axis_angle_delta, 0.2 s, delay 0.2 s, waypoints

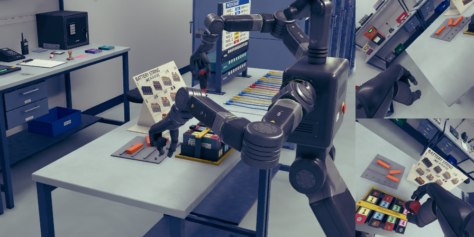R 497 -224 311, -30 6 -95, 94 -17 -31, 38, tips 15 20 125, 24 73 125, 7 73 126, -10 41 64, -22 40 57. L 366 371 201, 0 0 -100, -99 17 0, 6, tips 16 -32 124, 16 -62 126, 6 -43 74, -10 -40 66, -22 -39 59. Base. Camera -306 1658 792, 42 -85 -31, -90 -44 0

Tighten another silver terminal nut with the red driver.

right position: -0.2 0.1 0.0; rotation: 0.00 0.00 1.00 50.6; gripper: 3.8; thumb: 0.0 -0.1 0.0; index: 0.0 0.0 0.0; middle: 0.0 0.0 0.0; ring: 0.0 0.0 0.2; little: 0.0 0.0 0.1
left position: 0.1 0.0 0.0; gripper: 0.5; thumb: 0.0 0.0 0.0; index: 0.0 0.0 0.0; middle: 0.0 0.0 0.0; little: 0.0 0.0 -0.1
base: 0.0 0.0 0.0
